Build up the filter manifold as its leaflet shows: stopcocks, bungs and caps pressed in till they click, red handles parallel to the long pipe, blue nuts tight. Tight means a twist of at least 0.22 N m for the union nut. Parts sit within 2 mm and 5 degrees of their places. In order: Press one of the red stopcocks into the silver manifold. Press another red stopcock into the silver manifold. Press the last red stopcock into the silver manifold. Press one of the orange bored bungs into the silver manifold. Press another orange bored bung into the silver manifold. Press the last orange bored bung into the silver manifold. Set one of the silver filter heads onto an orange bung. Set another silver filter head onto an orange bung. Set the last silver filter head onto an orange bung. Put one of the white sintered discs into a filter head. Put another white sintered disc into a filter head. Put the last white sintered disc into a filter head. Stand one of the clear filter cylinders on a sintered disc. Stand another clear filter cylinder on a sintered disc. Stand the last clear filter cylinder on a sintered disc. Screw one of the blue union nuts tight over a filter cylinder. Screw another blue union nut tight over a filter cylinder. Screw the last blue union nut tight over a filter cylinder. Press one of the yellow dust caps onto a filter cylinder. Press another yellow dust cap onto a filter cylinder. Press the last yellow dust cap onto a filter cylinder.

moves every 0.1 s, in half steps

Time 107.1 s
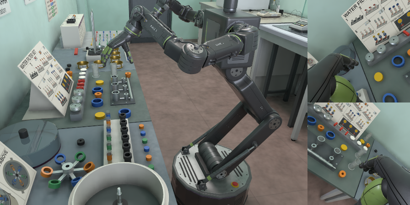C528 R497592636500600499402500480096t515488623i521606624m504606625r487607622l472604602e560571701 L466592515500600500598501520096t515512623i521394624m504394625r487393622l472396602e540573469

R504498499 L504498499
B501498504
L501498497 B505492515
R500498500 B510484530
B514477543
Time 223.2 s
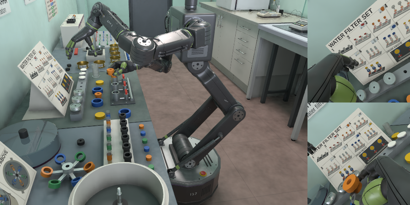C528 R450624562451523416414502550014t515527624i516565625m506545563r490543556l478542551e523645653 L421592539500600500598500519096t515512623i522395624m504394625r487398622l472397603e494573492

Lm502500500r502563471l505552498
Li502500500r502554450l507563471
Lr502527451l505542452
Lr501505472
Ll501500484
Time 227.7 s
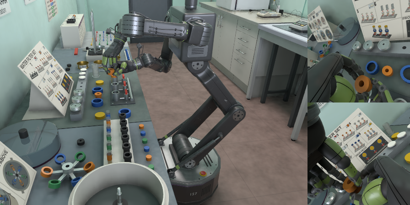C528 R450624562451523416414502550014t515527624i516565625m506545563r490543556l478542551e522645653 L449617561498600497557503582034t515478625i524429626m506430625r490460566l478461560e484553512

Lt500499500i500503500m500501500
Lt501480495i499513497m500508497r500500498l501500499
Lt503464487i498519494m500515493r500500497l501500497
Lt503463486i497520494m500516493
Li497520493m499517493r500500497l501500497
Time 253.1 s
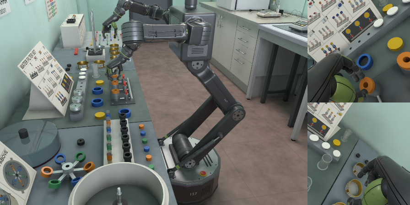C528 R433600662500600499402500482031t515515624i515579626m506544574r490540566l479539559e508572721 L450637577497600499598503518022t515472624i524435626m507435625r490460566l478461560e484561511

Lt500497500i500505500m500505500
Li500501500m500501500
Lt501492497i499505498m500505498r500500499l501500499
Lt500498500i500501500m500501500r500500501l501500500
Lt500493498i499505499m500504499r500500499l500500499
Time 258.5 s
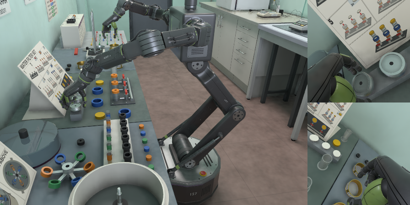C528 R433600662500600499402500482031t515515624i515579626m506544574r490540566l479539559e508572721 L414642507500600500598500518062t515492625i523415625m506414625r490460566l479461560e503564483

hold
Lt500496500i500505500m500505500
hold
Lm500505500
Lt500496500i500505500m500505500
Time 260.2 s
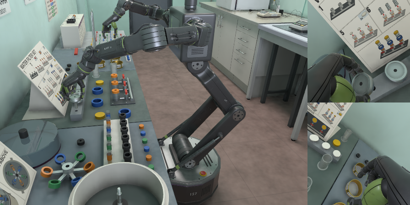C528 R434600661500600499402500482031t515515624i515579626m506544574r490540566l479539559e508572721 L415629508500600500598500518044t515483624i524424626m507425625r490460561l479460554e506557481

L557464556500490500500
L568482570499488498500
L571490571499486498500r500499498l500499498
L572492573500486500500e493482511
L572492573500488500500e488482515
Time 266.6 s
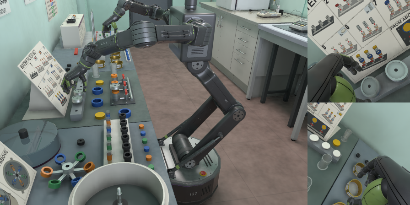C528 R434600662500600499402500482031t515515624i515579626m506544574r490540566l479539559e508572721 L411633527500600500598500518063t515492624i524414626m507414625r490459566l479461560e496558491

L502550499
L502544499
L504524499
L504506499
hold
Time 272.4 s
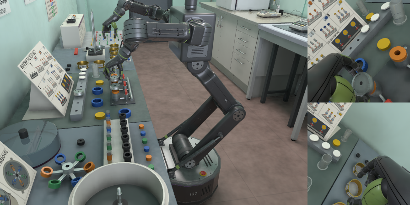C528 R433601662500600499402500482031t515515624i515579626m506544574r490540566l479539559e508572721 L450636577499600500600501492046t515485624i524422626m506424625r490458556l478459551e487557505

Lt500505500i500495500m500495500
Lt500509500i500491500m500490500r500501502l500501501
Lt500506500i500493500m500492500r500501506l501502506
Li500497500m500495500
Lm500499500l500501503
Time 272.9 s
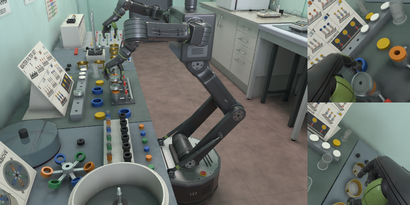C528 R433601662500600499402500482031t515515624i515579626m506544574r490540566l479539559e508572721 L450636577499600500600501492063t515492624i524414626m506414625r490460562l479461557e487557505

Lr500500502l500500502
Lr500500502l500500502
Lr500500502
L501492497r500500502l500500502
L499470496r500500502e505476496
L493452492e510462492
L463458473l501500500e515472482
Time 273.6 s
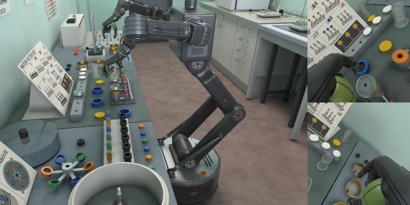C528 R433600662500600499402500482031t515515624i515579626m506544574r490540566l479539559e508572721 L449631576499600501600501492063t515492624i524415626m506414625r490460566l478461560e488552504

L432478449e517488475
L417494436e515498476
L411498433
L411500433500500500500
L414500434
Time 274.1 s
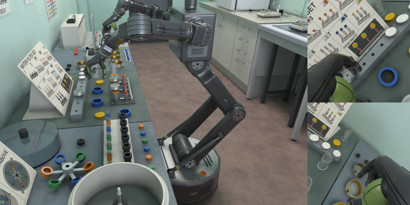C528 R433601661500600499402500482031t515515624i515579626m506544574r490540566l479539559e508572721 L426628560500600500600500492063t515492624i524415626m506414625r490460566l479461560e492552498

L417500438e495512504
L423502442e491516510
L442508454e487520513
L465514472
L485510488
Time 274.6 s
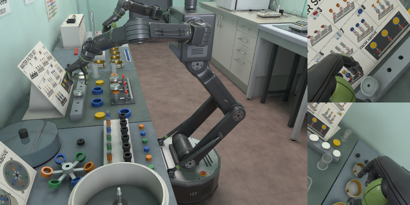C528 R433601662500600499402500482031t515515624i515579626m506544574r490540566l479539559e508572721 L408631546500600500600500492063t515492624i524415626m506414625r490460566l479461560e490557500

L499502496
hold
hold
hold
L502498499
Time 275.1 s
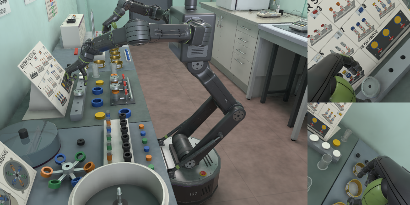C528 R433601662500600499402500482031t515515624i515579626m506544574r490540566l479539559e508572721 L407631546500600500600500492063t515492624i524415626m506414625r490460566l479461560e490558500

L502510499
L502532499
L502546499
L502546499
L502534499
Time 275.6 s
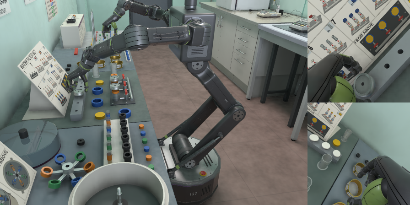C528 R433601662500600499402500482031t515515624i515579626m506544574r490540566l479539559e508572721 L407640546500600500600500492063t515492624i524415626m506414625r490460566l479461560e489563501

L504516499
hold
hold
hold
Lt500495500i500504500m500505500
hold
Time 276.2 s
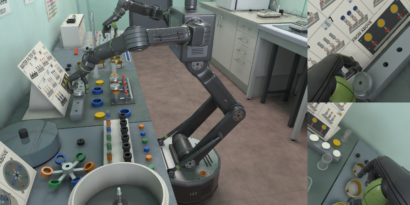C528 R433601662500600499402500482031t515515624i515579626m506544574r490540566l479539559e508572721 L407642546500600500600500492061t515492624i524415626m506415625r490460566l479461560e488564501

Lt500495500i500504500m500505500
Lt500496500i500505500m500505500
Lt500496500i500505500m500505500
Lt500496500i500506500m500505500
Lt500496500i500501500m500501500
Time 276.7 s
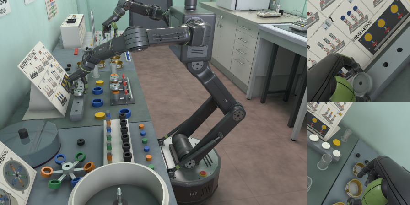C528 R433601662500600499402500482031t515515624i515579626m506544574r490540566l479539559e508572721 L407642546500600500600500492048t515485624i524422626m506422625r490460566l479461560e488564501

Lt500499500i500501500m500501500
Lt500492499i499505499m500504499r500500499l500500499
Lt501484497i499510498m500509497r500500497l500500497
Lt501479496i499512498m500511497
Lr500500497
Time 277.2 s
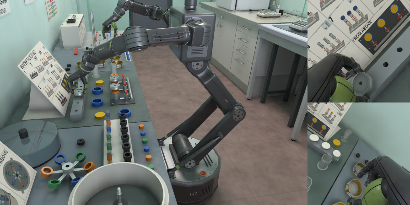C528 R433601662500600499402500482031t515515624i515579626m506544574r490540566l479539559e508572721 L407643546500600500600500492044t515483624i524423625m506424625r490460563l479461557e488564501

L502484499t502478496i498513498m499511498r500500497l501499498
L501460497l501499498e502474499
L509442508500498500500r500500497l501499498e503458501
L520436527500496500500i499512498l500500498e503458503
L537448551500494500500r500499497l500500498
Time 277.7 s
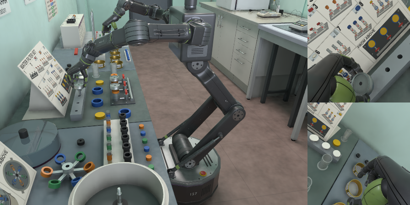C528 R433601662500600499402500482031t515515624i515579626m506544574r490540566l479539559e508572721 L409632549500600500600500493044t515483624i524424625m505425625r490460560l479460554e489557501

L550466572500490500500
L559480585499488498500r500499498l500499498
L560484589499488498500
L560484589500490500500e482476553
L562484589500490500500t501478495r500499499l500499499
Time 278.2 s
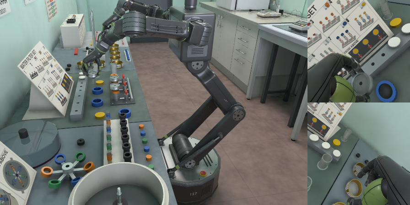C528 R433601662500600499402500482031t515515624i515579626m506544574r490540566l479539559e508572721 L424626572500600500600500503044t515483624i524424625m505425625r490459557l478459552e486551510

L562484589499488498500
L562482589500488500500
L560484589500488500500r499499499
L559486585499488498500
L550492572499490498500e488512563
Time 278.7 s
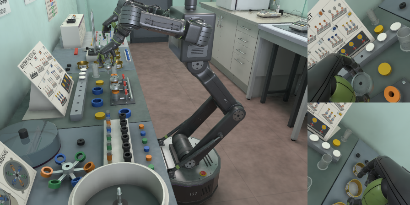C528 R433601662500600499402500482031t515515624i515579626m506544574r490540566l479539559e508572721 L440623597500600500599500515044t515483624i524424625m505425625r490457556l478458551e481548530

L533504548e488532540
L519510525502498499500e491536518
hold
L504498499
hold
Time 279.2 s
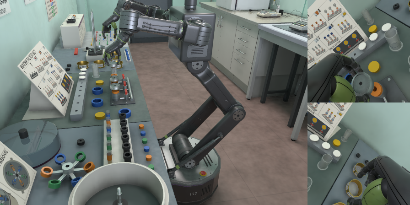C528 R433601661500600499402500482031t515515624i515579626m506544574r490540566l479539559e507573721 L445624604500600500598500518044t515483624i524424625m505425625r490457556l478458551e480553535

hold
L504510499498500501500
L504520499497500503500e496526506
L504524499e494538502
L502520499e496530501
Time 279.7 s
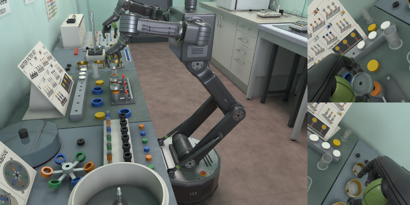C528 R433601662500600499402500482031t515515624i515579626m506544574r490540566l479539559e508572721 L445628604499600499598501518044t515483624i524424625m505425625r490457556l478458551e479558535

L501510497e498518501
Le499504504
hold
L502498499
L502500499
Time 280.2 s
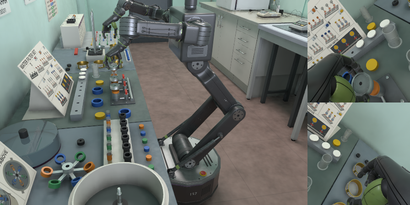C528 R434601662500600499402500482031t515515624i515579626m506544574r490540566l479539559e508572721 L445630604499600499598501518044t515483624i524424625m505425625r490457556l478458551e479560535

L502510499e498524501
L501522497e497544499
L503526497e497542499
L503522497e500534500
L502512499
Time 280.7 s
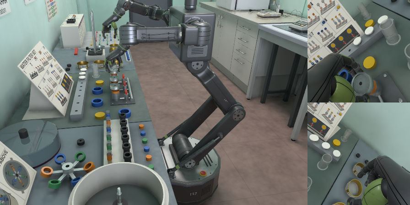C528 R433601662500600499402500482031t515515624i515579626m506544574r490540566l479539559e507572721 L445635604499600499598501518044t515483624i524424625m505425625r490457556l478458551e478568534

L502502499
hold
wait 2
Rt500497501i500504501
Rt500489501i500513501
Rt499480500i500521499
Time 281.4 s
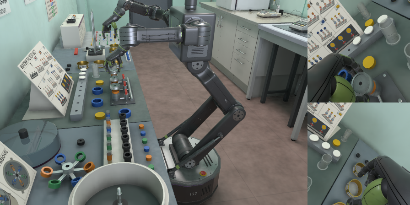C528 R433601662500600499402500482034t515513625i515581626m506544574r490540566l479539559e507572721 L445636604499600499598501518044t514483624i524424625m505425625r490457556l478458551e478569534

Rt500477498i501522497
Rt500483497
Rt500491498
hold
hold
hold
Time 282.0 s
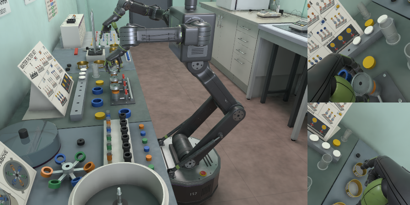C528 R433601662500600499402500482072t515488623i516605624m506544574r490540566l479539559e507573721 L445636604499600499598501518044t514483624i524424626m506425625r490457556l478458551e478569534

hold
Li498513498m501511497
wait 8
R487510487502498499500t500516502i499483500 Lt501489498i499506499m500505498
R469522477502494499500t500517500i499482498 Lt500501500i500501500m500501500
R454536465500490500500t500514498i500484494 Lt500502500i500498500m500498500e501512502
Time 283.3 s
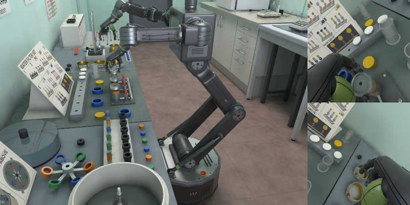C528 R429604659501600500402501479049t515503624i515588623m506544574r490540566l479539559e503575719 L445636604499600499598501518046t514485624i524423626m506424625r490457556l478458551e478569534

R444544460501490502500t500509492i501488484 Lt500504500i500496500m500496500
R439548458501490502500t501510485i500496492 Lt500508500i500491500m500490500r500501502l500501501
R438550456500488500500t501509486i500497492 L504494499m500491500r501503503l501502505e500508500
R436550454501488502500t500503498i500499500 L504472499t501504500i500495500m500495500r500502506l500501503e501512496
R436550454501488502500t499504501i501492495m500500498r500500499l500500499 L503452490r500501504l501502506e502516482
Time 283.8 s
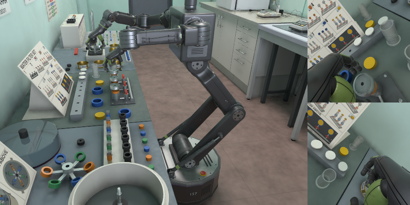C528 R413617648501600500405501469033t516514610i515580611m506544574r490540566l479539559e489585708 L445634604499600499598501518063t514492624i524414626m506414625r490460559l478460554e479572533

R436546454501488502500t499500499i500499500m499500500r500500501l500500501 L507448458e506504456
R436548454501488502500t500506496i500496499m500500499r500500499l500500499 L514458423r500500502e511488428
R438546456499488503500t501499496i500503499m500500501r500500501l500500501 L516466406r500500502l500500502e518476411
R444544460499490503500 L519472401r500500502
R461538473501494502500i500503499m500500501 L521472400r500500502
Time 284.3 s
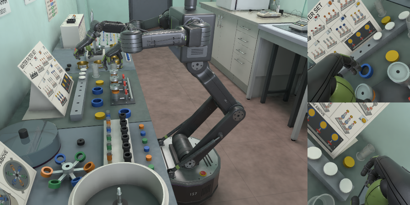C528 R394632635501600500409501458030t516516608i516578608m506544574r490540566l478539560e477593692 L449622581499600499598502518063t515492624i524414626m506414625r490460564l478461559e483569513

R480528486501496502500 L519472402r500500502
R494516496 L519474402499500498500r500500502e551484408
R500504500 L519474401e559480408
L518474399e569484413
Re498500501 L518476399e577488416
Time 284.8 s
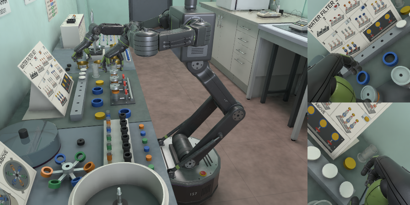C528 R392636634501600500410500457031t516515608i516579608m506544574r490540566l478539560e476594689 L453616554499600499598501518063t515492624i524414626m506414625r490460566l478461559e498564487

L520476398i500501500e585492420
L516468399502500499500e592486428
L519476401
L519476401
L519474401
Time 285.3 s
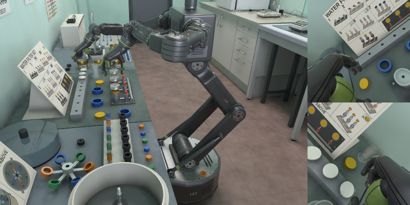C528 R392635634500600500410500457031t516515608i516579608m506544574r490540566l478539560e475594689 L458609526500600500598500518062t515492624i524415626m506414625r490460566l478461559e524563468

L518474399
L518474399
L517472401e585496482
L516474406
L518476409
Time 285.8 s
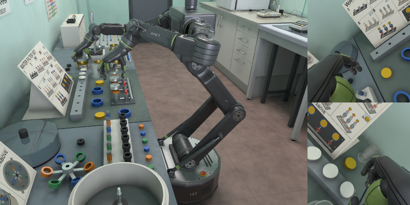C528 R392635634500600500410500457031t516515608i516579608m506544574r490540566l478539560e475594689 L463602498500600500598500518062t515492624i524415626m506414625r490460566l478461559e549563461

L515482427
L510484448
L504490475
L502496493
hold
L503498501
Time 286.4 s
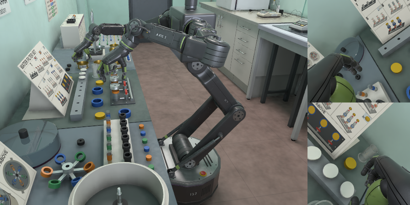C528 R392636634500600500410500457031t516515608i516579608m506544574r490540566l478539560e475594689 L464600489500600500598500518062t515492624i524415626m506414625r490460566l478461559e557565461

hold
L503498501501500502500
hold
R501498504
hold
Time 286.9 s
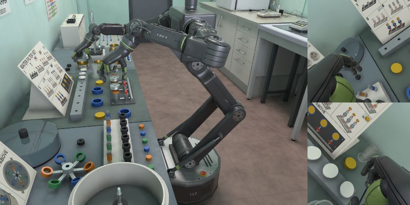C528 R392635634500600500410500457031t516515608i516579608m506544574r490540566l478539560e475594689 L464600489500600500598500518062t515492624i524415626m506414625r490460566l478461559e557565461

hold
hold
R503516501
R503534501
R503542501
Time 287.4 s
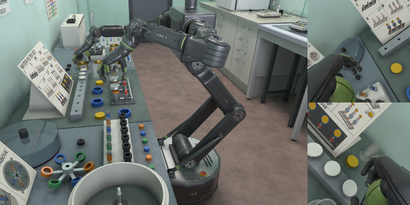C528 R392639634500600500410500457031t516515608i516579608m506544574r490540566l478539560e476595689 L464600489500600500598500518062t515492624i524415626m506414625r490460566l478461559e557565461

R503542501
R502538499
R502530499
R503516501
R501502502
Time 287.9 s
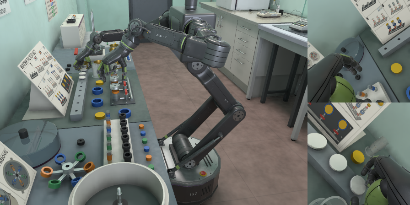C528 R392649634500600500410500457031t516515608i516579608m506544574r490540566l478539560e477599688 L464600489500600500598500518062t515492624i524415626m506414625r490460566l478461559e557565461

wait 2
R503498501t500504499i500495500
hold
Rt500504499
Rt501505499i501494499
Ri501494499
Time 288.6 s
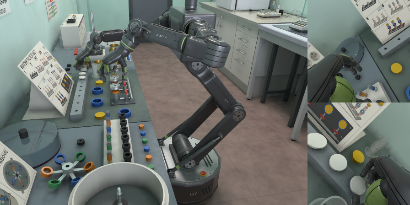C528 R392649634500600500410500457025t516519607i516574608m506544574r490540566l478539560e477599688 L464600489500600500598500518062t515492624i524415626m506414625r490460566l478461559e557565461

hold
Rt499498500i500499500
Rt499501499i500497499m500500498r500500498l501500498
R501494502t500502499m500500497r500500497
R501474502t501503499i501496499m500500497l501500497
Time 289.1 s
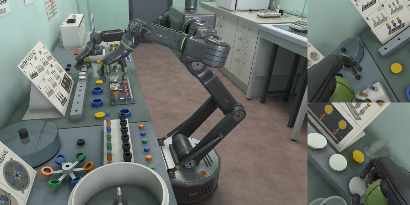C528 R392648634500600500410500457021t516520606i517570607m506544572r490540565l479539558e477599688 L464600489500600500598500518062t515492624i524415626m506414625r490460566l478461559e557565461

R502448499t501504499i501495499m500500497r500500497
R508424493t500503499m500500497r500500497l500500498
R520412485t499503499m500500497l500500498
R536418469m500500497r500500497l500500498
R551434453
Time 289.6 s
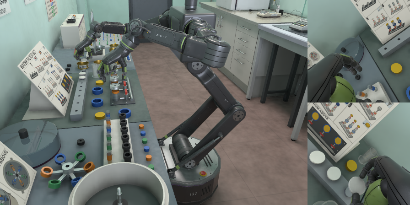C528 R396630630500600500410500457021t517521607i517570608m506544568r491540561l479539555e476593690 L464600489500600500598500518062t515492624i524415626m506414625r490460566l478461559e557565461

R563460438m500500497r499501498l500501498e496488499
R571484431
R573498430
R575504430m500501499r500501499l500501499
R575504430
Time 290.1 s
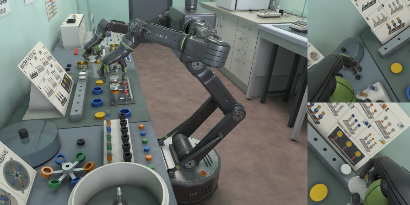C528 R415625612500600500410500457021t517521607i517570608m506544565r490541559l478541553e475594688 L464600489500600500598500518062t515492624i524415626m506414625r490460566l478461559e557564461

R575506430
R573506430
R573504430
R575504430
R573504430
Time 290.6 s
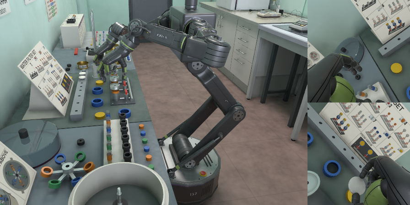C528 R434626594500600500410500457021t517521607i517570608m506545564r490542558l478541553e471600676 L464600489500600500598500518062t515492624i524415626m506414625r490460566l478461559e557564461

R572506433e485514438
R568506439
R548512456 L501496504
R528518476
R514512491
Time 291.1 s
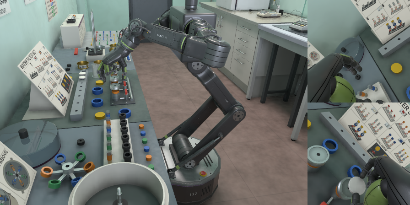C528 R451630578500600500410500457021t517522607i517570608m506545564r490542558l478541553e469604663 L464600489500600500598500518062t515492624i524415626m506414625r490460566l478461559e557564461

hold
hold
hold
R501504502493500498500 L503498501
R499510503485500493500
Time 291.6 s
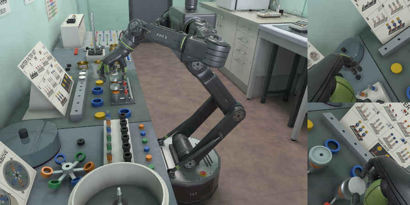C528 R451631577502600497410500457021t517522607i517570608m506545564r490542558l478541553e470605663 L464600489500600500598500518062t515492624i524415626m506414625r490460566l478461559e557564461

R498514507478500491500
R496516508475500489500
R499522504482500491500
R501524502490500495500
R501514502
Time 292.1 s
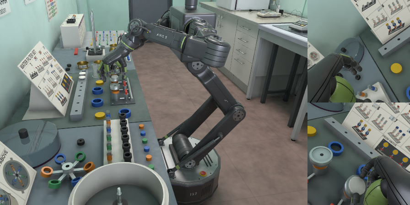C528 R451637577510598481410500457021t517521607i517570608m506545564r490542558l478541553e476610671 L464600489500600500598500518062t515492624i524415626m506414625r490460566l478461559e557564461

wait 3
Rt499501499i500497499
Rt499500500i500499500
Rt500498500i500502500
Rt499496500i500505500
Rt498492502i499510500m500499502r500500502l500500501
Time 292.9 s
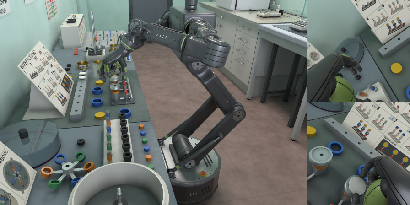C528 R451637577509598481410500457023t517520606i517572608m506545564r490542558l478541553e476611672 L464600489500600500598500518062t515492624i524415626m506414625r490460566l478461559e557564461

Rt498491503i498510501m500499505r500500503
Rt498492503i498508501m500499507r500500504l501497503
Ri500501500m500500506r500500504l501498504
Rt500500499m500500505l500499502
Rt501503498i500497499r500500502l500500502
